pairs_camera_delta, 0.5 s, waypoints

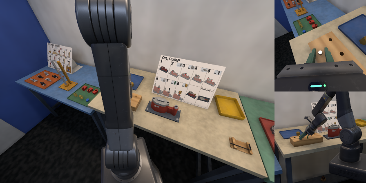R -171 28 766, -48 10 87, 76 -45 47, 30. Camera 1477, 0 -72 -69

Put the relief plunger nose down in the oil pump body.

position x=+0 y=+0 z=+0 grip=-30
